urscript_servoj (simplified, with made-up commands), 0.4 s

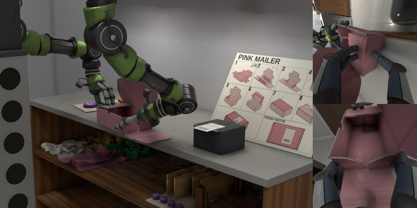R joints 14 2 57 40 -114 -33, 348 -98 29, 11 85 -51, 99 -13 0, 121, tips 0 -67 146, 12 72 147, -12 68 147. L joints -1 -11 91 11 -82 -98, 362 84 62, -10 -77 -63, 8 62 -78, 31, tips 0 25 146, 12 -23 147, -12 -23 146. Torso joints 827. Base. Camera -735 -1424 476, 65 73 -21, 75 -67 0
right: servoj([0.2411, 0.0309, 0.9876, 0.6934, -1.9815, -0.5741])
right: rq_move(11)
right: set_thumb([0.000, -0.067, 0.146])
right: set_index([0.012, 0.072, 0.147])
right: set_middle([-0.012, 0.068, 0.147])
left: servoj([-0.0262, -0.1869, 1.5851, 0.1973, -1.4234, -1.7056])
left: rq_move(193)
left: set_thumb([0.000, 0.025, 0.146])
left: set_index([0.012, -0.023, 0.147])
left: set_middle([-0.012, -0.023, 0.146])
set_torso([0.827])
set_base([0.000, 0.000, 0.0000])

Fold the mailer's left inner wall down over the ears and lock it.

right: servoj([0.2370, 0.0295, 0.9890, 0.7002, -1.9790, -0.5650])
right: rq_move(41)
right: set_thumb([0.000, -0.062, 0.148])
right: set_index([0.012, 0.068, 0.149])
right: set_middle([-0.012, 0.066, 0.148])
left: servoj([-0.3995, -0.1777, 1.6544, -0.2687, -1.5446, -1.3043])
left: rq_move(210)
left: set_thumb([0.000, 0.020, 0.144])
left: set_index([0.012, -0.021, 0.145])
left: set_middle([-0.012, -0.019, 0.146])
set_base([0.000, 0.000, 0.0003])
